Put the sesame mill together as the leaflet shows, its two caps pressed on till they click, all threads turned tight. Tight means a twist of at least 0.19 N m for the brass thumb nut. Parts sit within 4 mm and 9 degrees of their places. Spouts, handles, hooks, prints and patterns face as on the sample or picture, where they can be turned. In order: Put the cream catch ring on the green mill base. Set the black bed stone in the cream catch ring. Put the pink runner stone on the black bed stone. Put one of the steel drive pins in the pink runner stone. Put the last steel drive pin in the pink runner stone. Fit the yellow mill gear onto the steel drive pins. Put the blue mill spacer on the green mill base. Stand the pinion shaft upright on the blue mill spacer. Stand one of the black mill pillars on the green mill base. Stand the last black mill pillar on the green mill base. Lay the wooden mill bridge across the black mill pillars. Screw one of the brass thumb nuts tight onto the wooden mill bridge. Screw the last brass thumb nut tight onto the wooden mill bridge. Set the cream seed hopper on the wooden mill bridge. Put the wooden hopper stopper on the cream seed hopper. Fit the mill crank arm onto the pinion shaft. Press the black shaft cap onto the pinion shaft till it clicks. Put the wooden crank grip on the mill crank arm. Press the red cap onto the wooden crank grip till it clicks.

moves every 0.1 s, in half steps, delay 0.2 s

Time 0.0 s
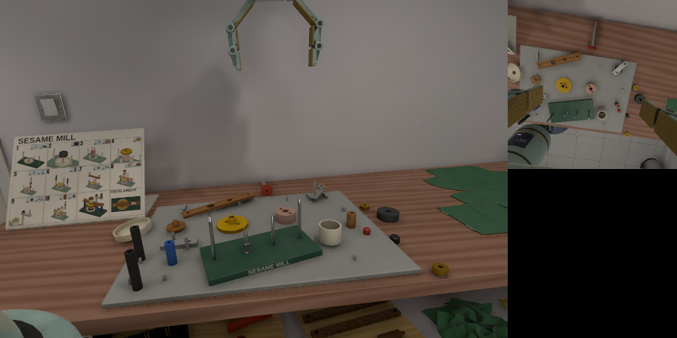C517 R514493437500600500600500509176e460362342

hold
B500503500
B500511500
B500523500
B500534500
B501544500
B501551500
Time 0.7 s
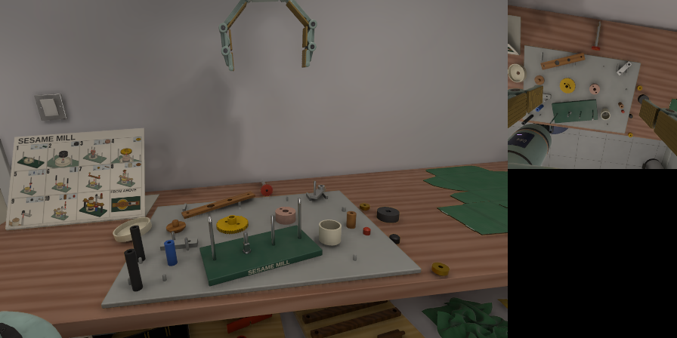C517 R507493436499600500600501509176e456362342

B500556500
B500560500
B501561500
B501560500
B500557500
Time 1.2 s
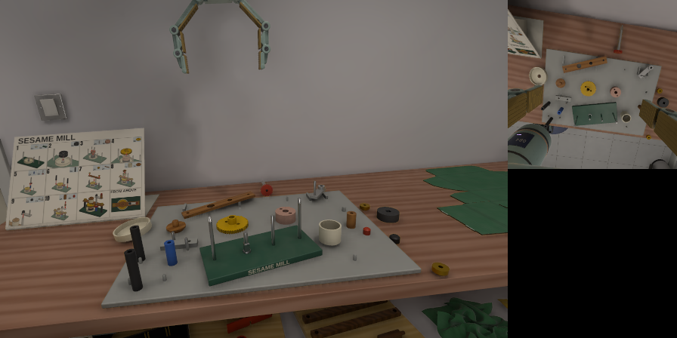C517 R478493434500600500600500509176e427362340

B500552500
B500545500
B500536500
B501526500
B501515500
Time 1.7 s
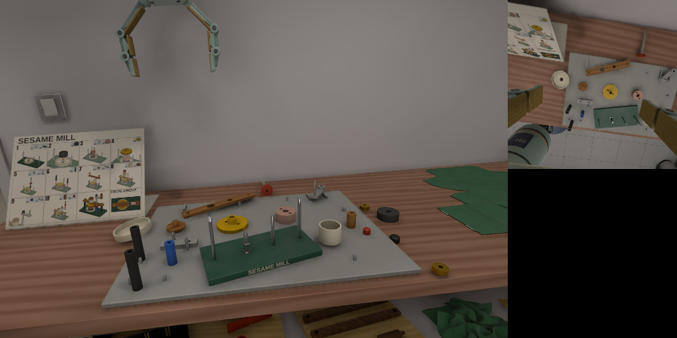C517 R449493432500600500600500509176e397362337

hold
hold
hold
hold
hold
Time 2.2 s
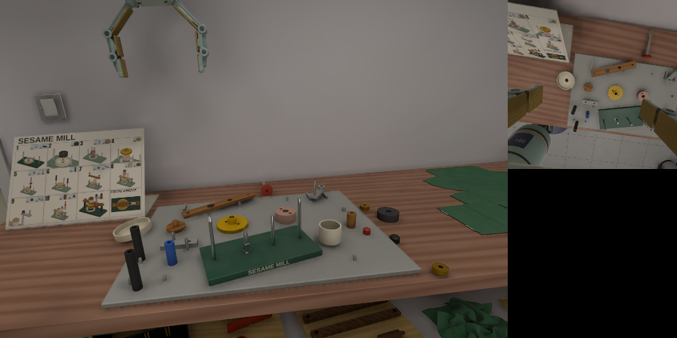C517 R444493431500600500600500509176e390362337

hold
R493504496
R485510493501500498460
R475534489500500497460
R468562486500500497460
R463586485500502497460
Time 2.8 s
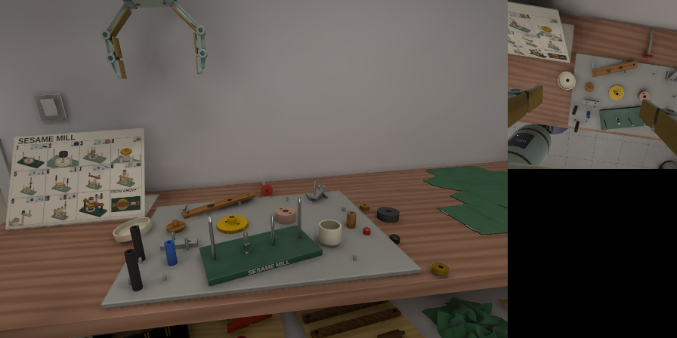C517 R442494431500600500600500509176e389362336

R462592480501502496460
R459594483501500496468
R462596483501500496500
R462596483501500496500
R462596483501500496500
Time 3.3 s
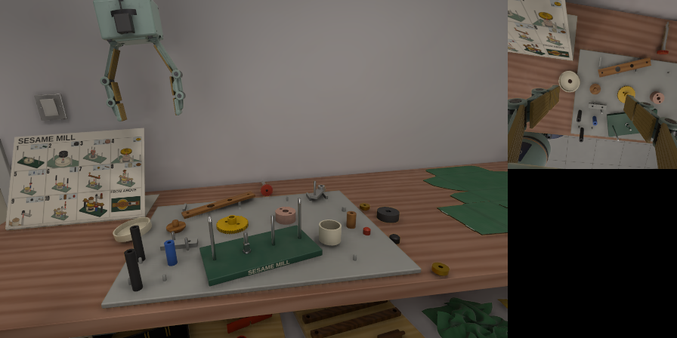C517 R432516427504600500600496508120e387363340

R463596485501500496500
R465598483503502497500
R463598485503502497500
R463594485
R466590484500500497500
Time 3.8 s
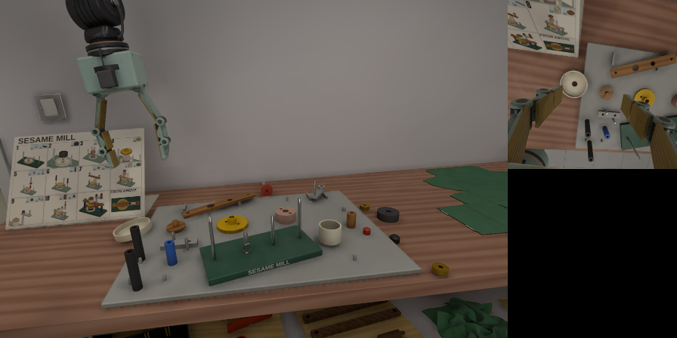C517 R422543422509600500599491507117e387368352

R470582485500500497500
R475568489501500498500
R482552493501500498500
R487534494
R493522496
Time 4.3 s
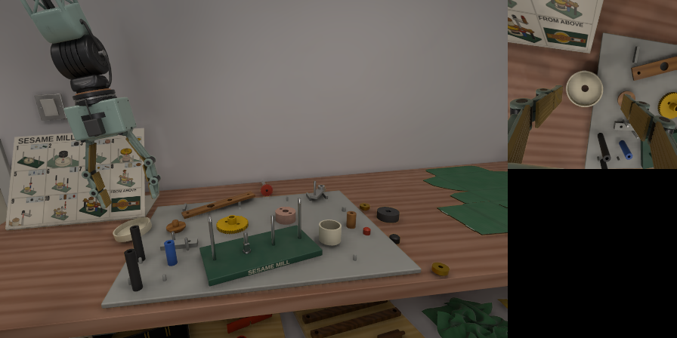C517 R414567419512599501599488506117e387377368

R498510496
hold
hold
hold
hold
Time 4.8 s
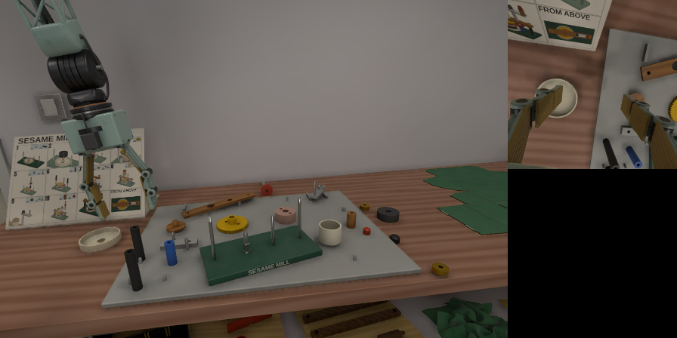C517 R412572417513599501599487506117e387380372

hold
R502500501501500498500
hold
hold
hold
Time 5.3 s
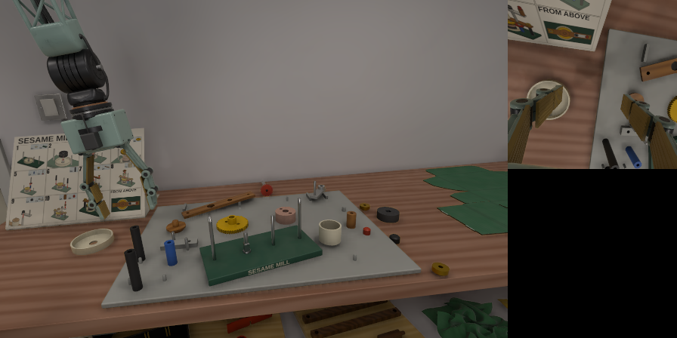C517 R412572418513599501599487506117e387380372

R498494499499504502500
R494490498500508503500
R484490491502514504500
R470494485502520504500
R459502481502526507500
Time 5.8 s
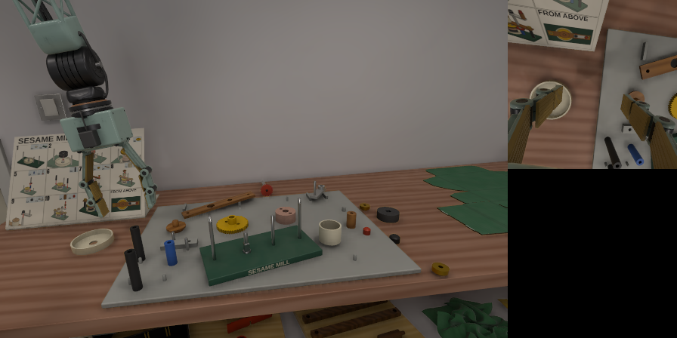C517 R411571417512599501599488502117e387379371

R452510480502530510500
R452514480502530510500
R453518478499530510500
R457518479499528510500
R463518482499524510500
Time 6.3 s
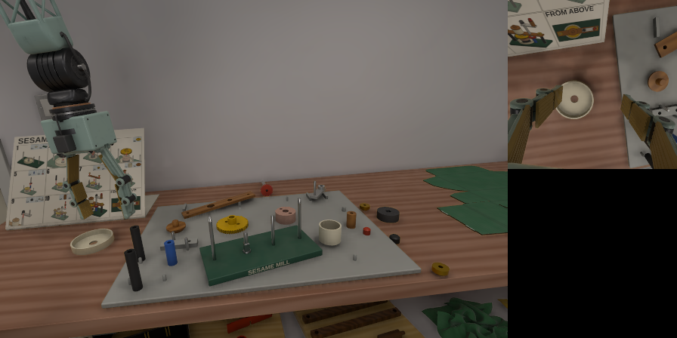C517 R399572412506600501597494476117e383378370

R470516485499520507500
R479514490500516506500
R487512494499510504500
R493506496499506504500
R496504499
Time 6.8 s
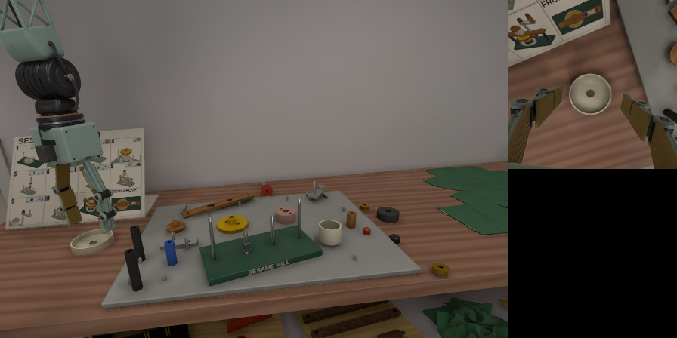C517 R391577408501600500590499457117e381380373

hold
hold
hold
R500502500500504500500
R500506500500508500500
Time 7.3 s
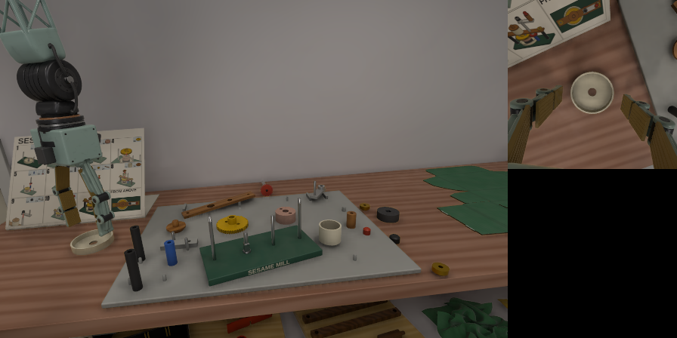C517 R390578408500600500589500455117e382380374

R500512500500512500500
R500518500500516500500
R500530500500514500500
R500536500500508500500
R500530500
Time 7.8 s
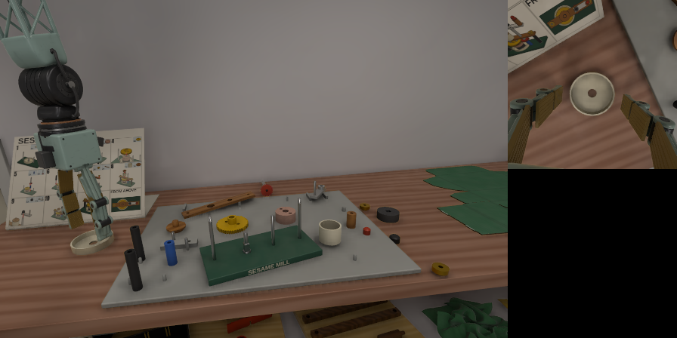C517 R390581408500600500584500446117e382382376

R498518499
hold
R499502502
hold
R502500501500500500475
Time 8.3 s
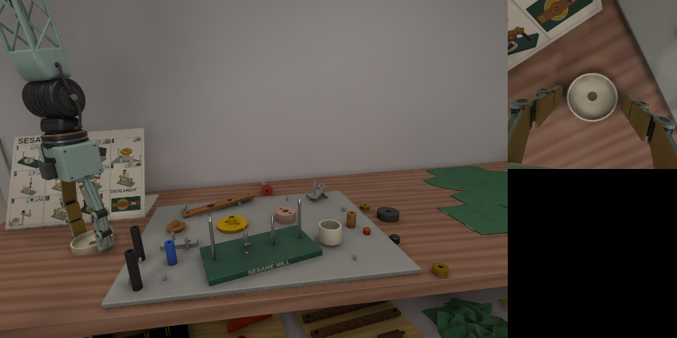C517 R390587408500600500583500444117e384387382

hold
hold
hold
hold
hold
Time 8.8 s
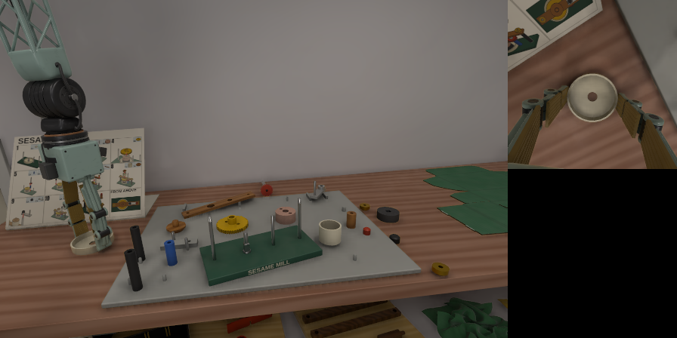C517 R390587408500600500583500444096e384387382

R500498500500500500495
R500488500
R501474498
R515454495500504500500
R535442490500510500500
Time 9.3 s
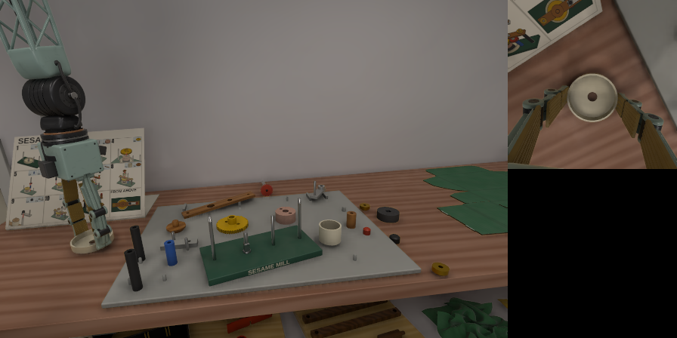C517 R390585408500600500583500444095e384386381

R558436484500514500500
R577438481498516499500
R589442476498516499500
R593446474498516499500
R595448475497516497500
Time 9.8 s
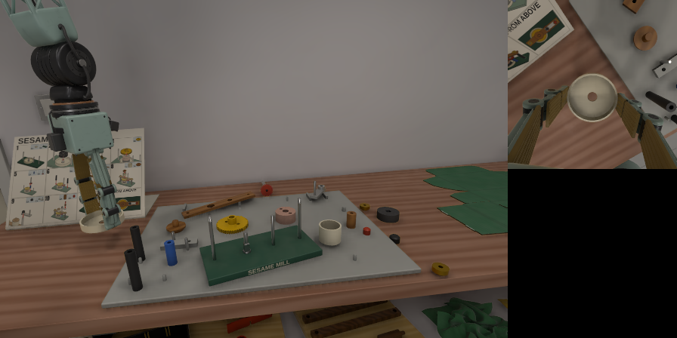C517 R404569404499600501576501435095e388376364

R593452474497516497500
R596456474497518495500
R599460474498518496500
R600462472498516496500
R603466472498516496500
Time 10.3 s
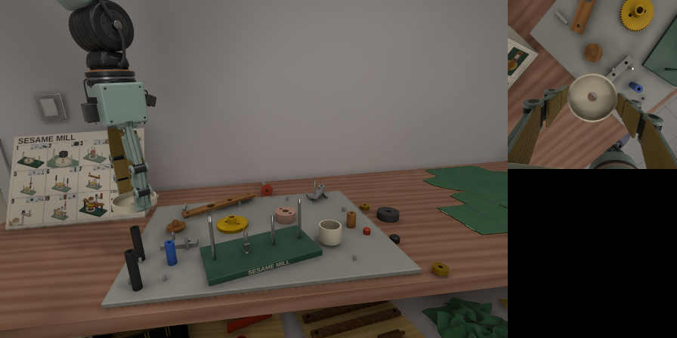C517 R430555397498600501565502424095e399369347

R601470473497516495500
R603476472495516496500
R606482472495516496500
R607490473498518496500
R604504473498518496500
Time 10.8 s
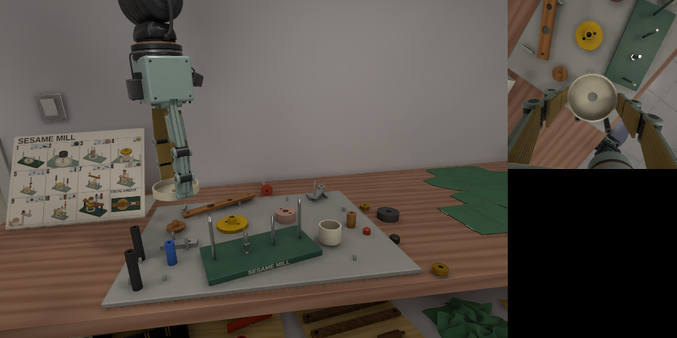C517 R457546389498600501553502415095e409368337

R603518472498516496500
R595542475498516496500
R578562480498516496500
R550570487500514494500
R528566492500510494500
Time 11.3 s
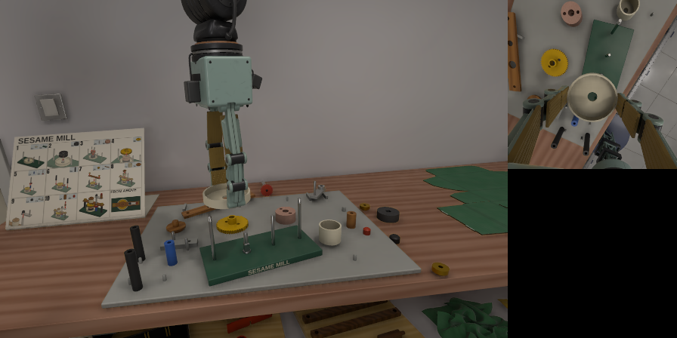C517 R484551382497600500539501408095e426374335

R510550498500506494500
R503534500498504496500
R498516499500502497500
hold
R499500502
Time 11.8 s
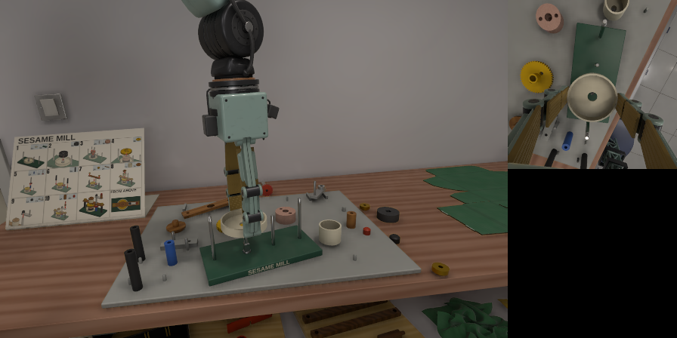C517 R490565380500600500532500405095e437382340

hold
hold
hold
R503508500
R503516500
R503520500
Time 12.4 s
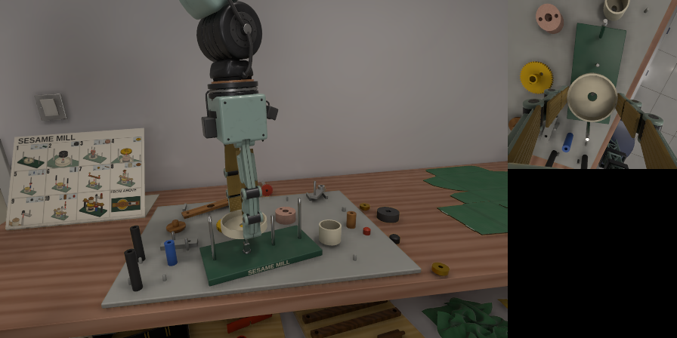C517 R490565380500600500532500405095e437382340

R500516500
R500520500
R500528500
R500536500
R500540500
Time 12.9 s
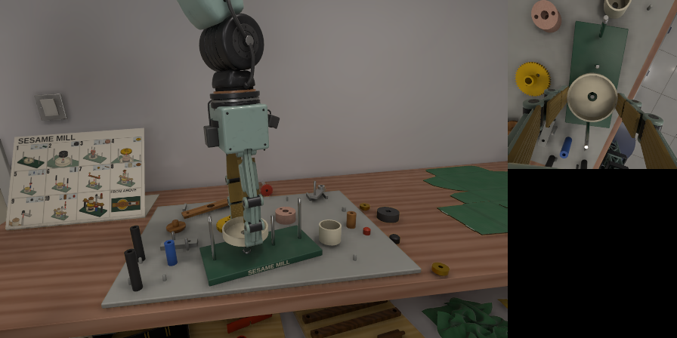C517 R490570380500600500532500405095e440385342

R500534500
R500524500
R500512500
R500510500
R500506500
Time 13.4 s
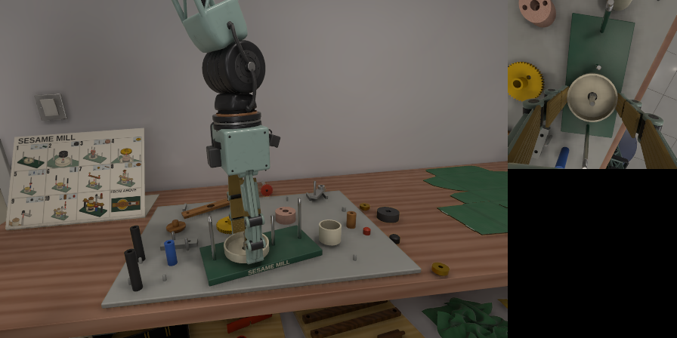C517 R490579380500600500532500405095e445391346

hold
hold
R500504500500500500512
hold
hold
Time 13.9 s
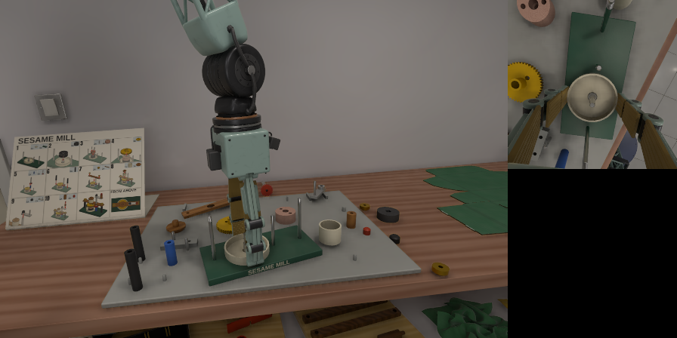C517 R490580380500600500532500405095e446391346

hold
R500492500
R500480500
R504464501500502500500
R513450506500504500500
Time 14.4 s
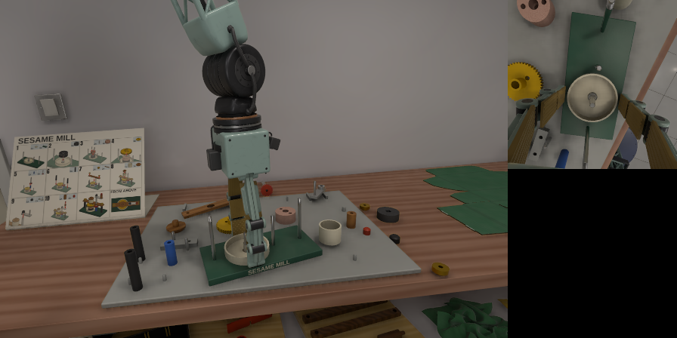C517 R490579380500600500532500405107e445391346

R537450515499506502469
R565460529499508502500
R588476538499508502500
R597484540500510500500
R603492543501510498500
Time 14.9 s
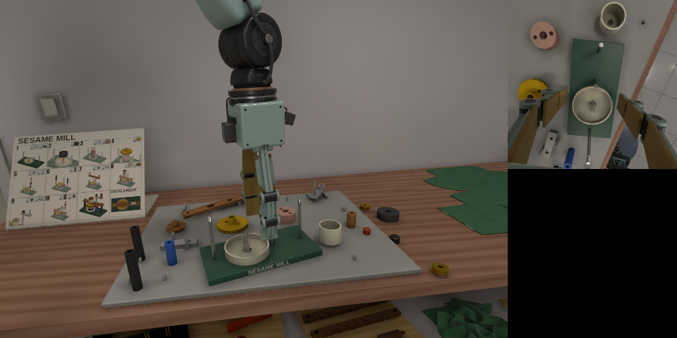C517 R500568385500600500527500404095e443388343

R603498543501510498500
R603502543503510497500
R603506543501510496500
R603508543501510496500
R604512544501510496500
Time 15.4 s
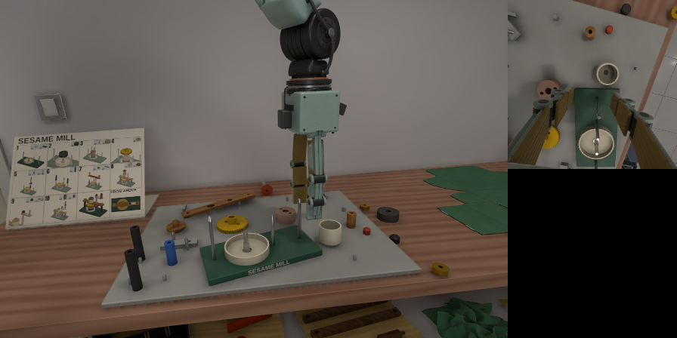C517 R528566396498600499518500402076e456400347

R606514543504512495500
R604516544504512495500
R603518543502510494500
R601520544502510494500
R598522542502510494500
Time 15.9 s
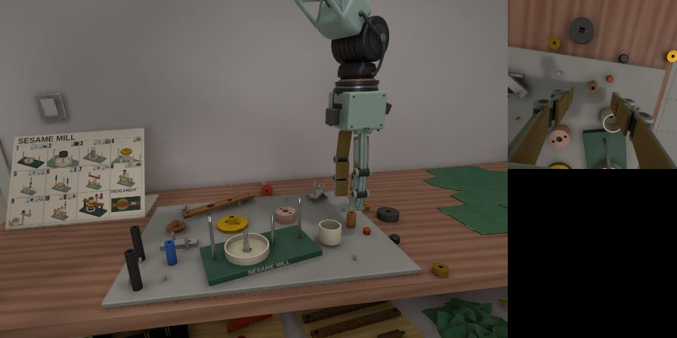C517 R555568408497600499508499400076e471420353

R594524538504510495500
R579524533504508495500
R565524526502506494500
R547522522502504494500
R531518513
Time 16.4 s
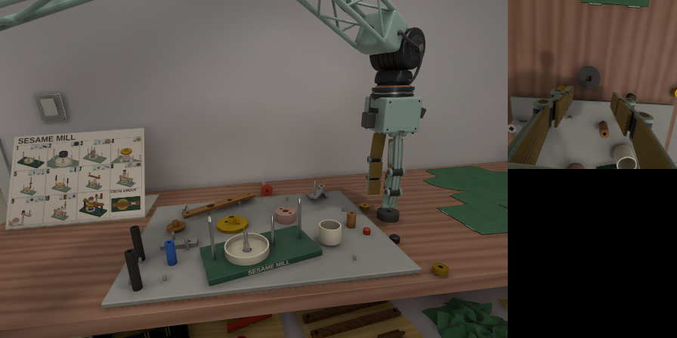C517 R579573418498600499499499400076e485448359

R516514506503502497500
hold
hold
hold
R500508500500498497500
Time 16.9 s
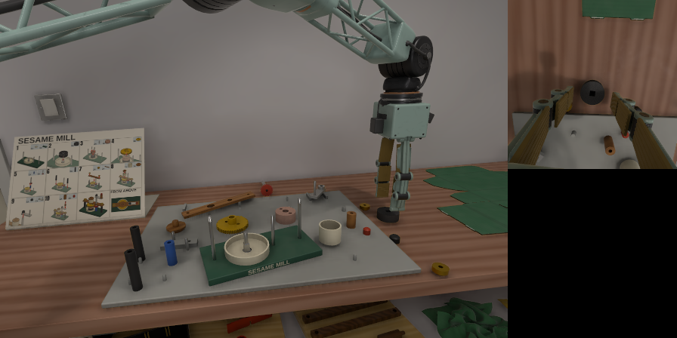C517 R585577420499600500497500400076e489459361

R500516500500496497500
R499526502501494498500
R500532500
R500528500500498500500
R500518500
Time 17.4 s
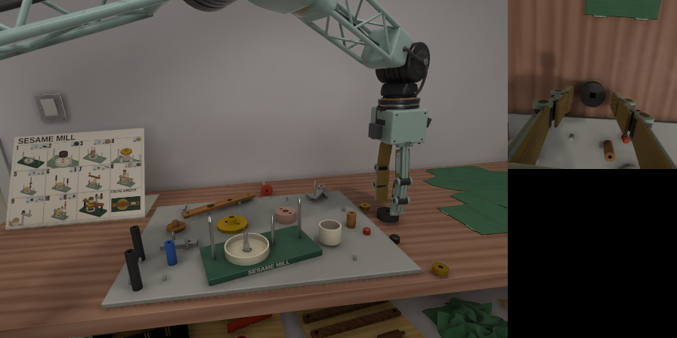C517 R585581420500600500501500400076e489458361

R500508500
hold
hold
R500500500500500500474
hold
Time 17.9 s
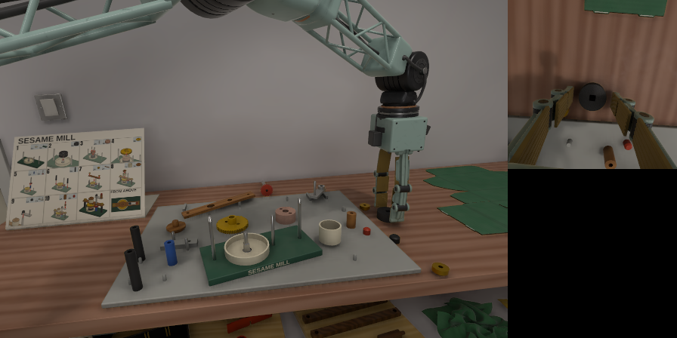C517 R585584420500600500501500400076e490461361

hold
hold
hold
hold
R500496500500500500496
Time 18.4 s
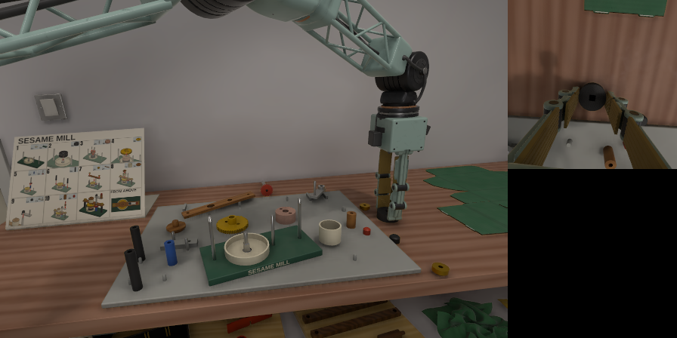C517 R585584420500600500501500400053e490461361

R500486500
R500472500
R494448498500498500500
R484428494499496502500
R465416486499494502500
R446418477499492502500
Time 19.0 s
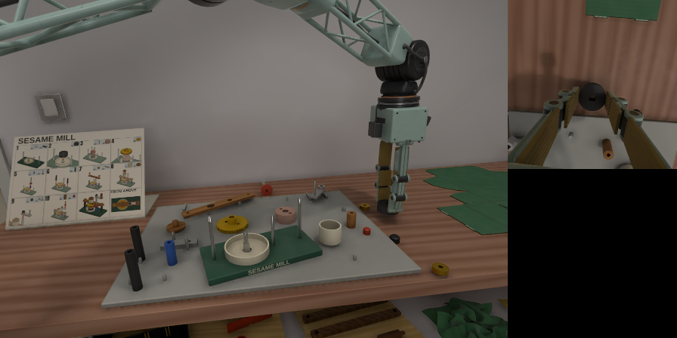C517 R584576420501600500502500400053e488457360

R429428469499492502500
R419436465499492502500
R413450463499494504500
R409456462498492506500
R406466459496492505500
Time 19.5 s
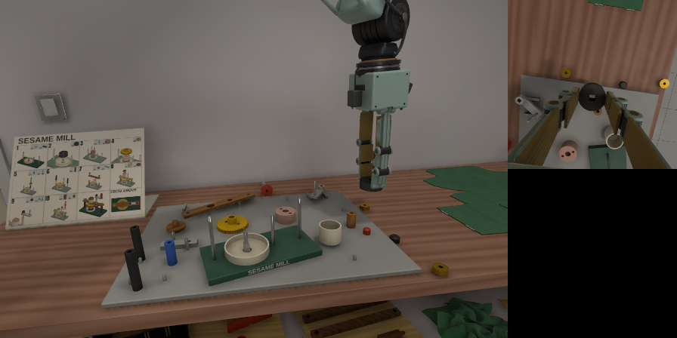C517 R567557413503600501509501400053e475427354

R406472459496492505500
R404476458496492505500
R404482458498492506500
R403488460498494506500
R403492460498492506500
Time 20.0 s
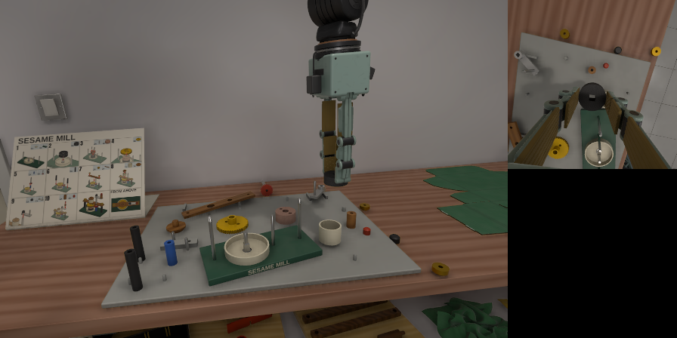C517 R541549401503600501517501401053e458402346

R402496458496492505500
R402502458496492505500
R403508460498492506500
R406516459498492506500
R409526462497494503500
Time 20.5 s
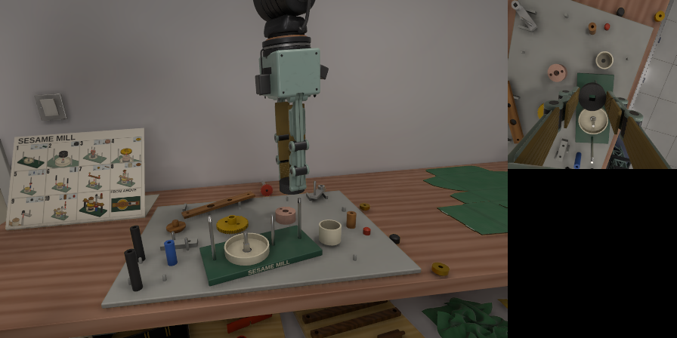C517 R514548390502600501524501403053e442385339

R415538464497494503500
R435544474497494503500
R457546482499494504500
R477540491
R493528496499498504500
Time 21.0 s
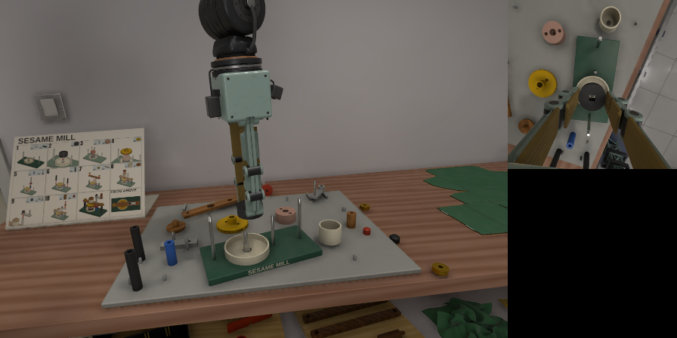C517 R492557381502600501530500405053e433379337

R498512499
hold
hold
hold
hold
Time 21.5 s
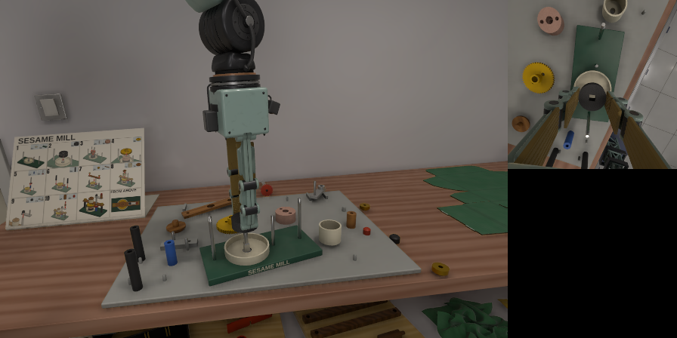C517 R490562380499600500531500405053e436381339

R500508500
R500518500498500499500
R500520500
R500516500
R500518500501500498500
R500524500
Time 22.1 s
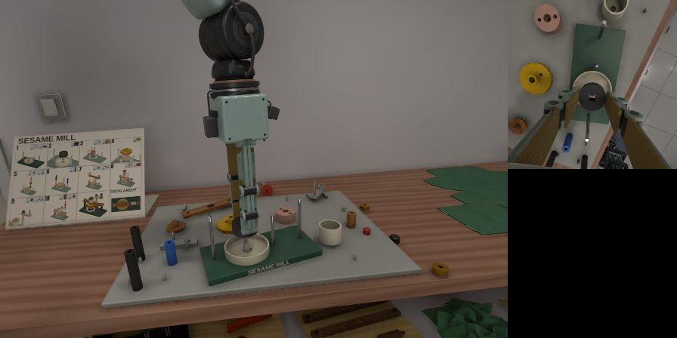C517 R490565380500600499531499405053e437383341

R500524500
R500522500
R500516500
R500510500
R500504500
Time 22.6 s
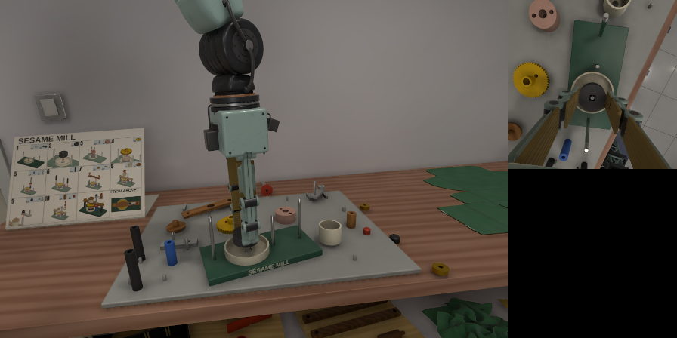C517 R490571380500600500531500405053e441386343

hold
R500500500
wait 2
R500508500
R500516500
R500518500
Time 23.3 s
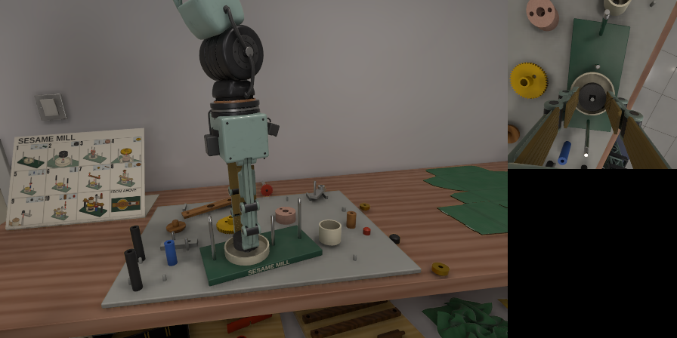C517 R490573380500600500531500405053e441387344

R500514500500500500510
R500508500500500500508
hold
hold
R500498500
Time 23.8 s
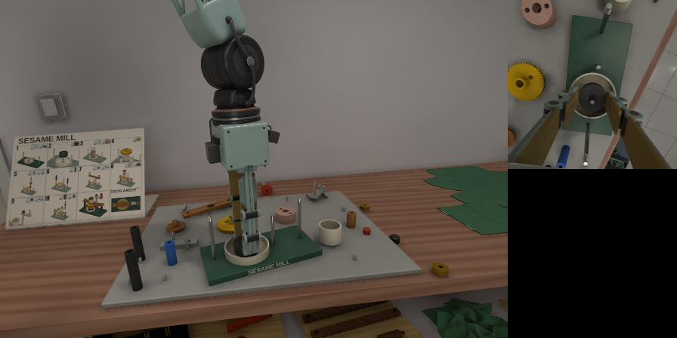C517 R490577380500600500531500405056e444389345

R500488500
R500476500
R502462501500506500500
R503454505500514500516
R510452516500524500500
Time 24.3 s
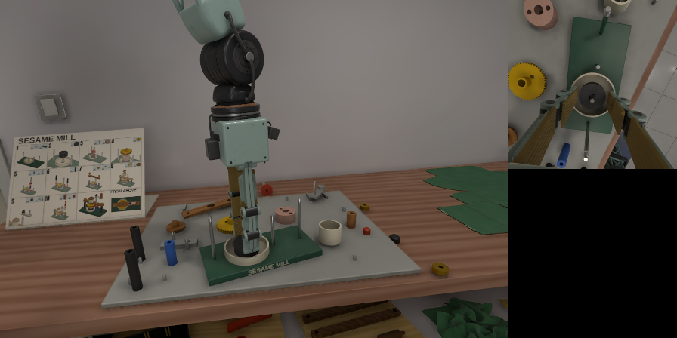C517 R490574380500600500531500405061e442388344

R516456527500532500500
R523466538499536502500
R528470545499536502500
R532480548500536500500
R532488548501536498500
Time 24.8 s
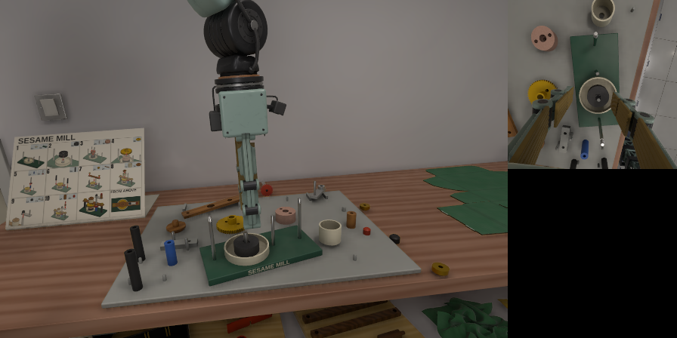C517 R493562386500600500508500400077e437383342

R532494551503536500500
R534498553503536500500
R532500551501536498500
R532506551501536498500
R532512551501536498500
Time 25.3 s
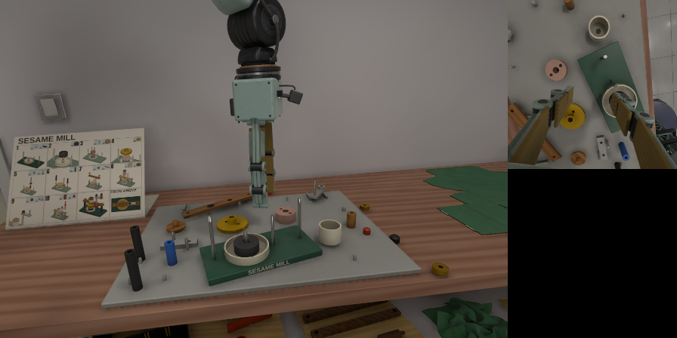C517 R502559399500600499473499404077e440388348

R531516550503536497500
R529520549503536497500
R528526545504536498500
R526532538504532498500
R519536530501530498500
